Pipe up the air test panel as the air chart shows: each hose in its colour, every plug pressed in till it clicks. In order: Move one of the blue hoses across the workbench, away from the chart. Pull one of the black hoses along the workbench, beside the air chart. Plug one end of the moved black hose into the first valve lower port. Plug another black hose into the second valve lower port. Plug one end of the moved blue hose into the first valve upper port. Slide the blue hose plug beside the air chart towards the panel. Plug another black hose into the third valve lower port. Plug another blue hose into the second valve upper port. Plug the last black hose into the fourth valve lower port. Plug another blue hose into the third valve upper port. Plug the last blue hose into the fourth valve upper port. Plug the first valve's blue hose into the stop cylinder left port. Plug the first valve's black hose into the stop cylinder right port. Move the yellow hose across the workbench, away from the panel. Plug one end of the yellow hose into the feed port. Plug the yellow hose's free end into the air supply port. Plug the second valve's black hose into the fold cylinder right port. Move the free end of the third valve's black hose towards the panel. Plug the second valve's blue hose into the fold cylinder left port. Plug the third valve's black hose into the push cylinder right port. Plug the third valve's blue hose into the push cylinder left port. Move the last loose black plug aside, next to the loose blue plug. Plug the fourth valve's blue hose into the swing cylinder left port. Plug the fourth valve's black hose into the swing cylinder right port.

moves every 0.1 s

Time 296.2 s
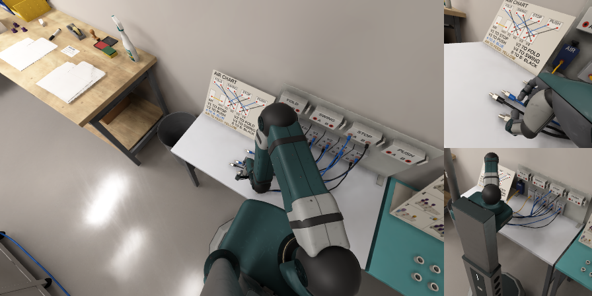C564 R530738338463592512529500596013t517527606i518566608m506543574e542604322

R477504514501499505500
R471506518502499506500
R469507519502500507500
R470507519502500507500
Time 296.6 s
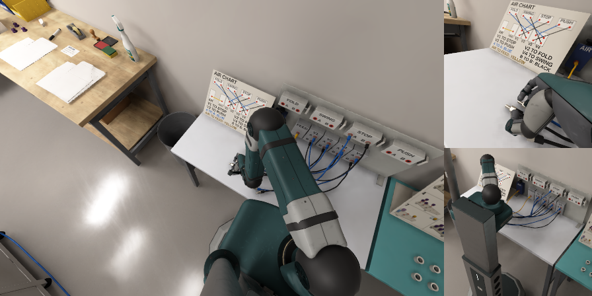C564 R518740345455588513528500596013t517527606i518566608m506543574e535607321

R475508516502500506500
R482511510501500504500
R492513505
R500513500500501501500
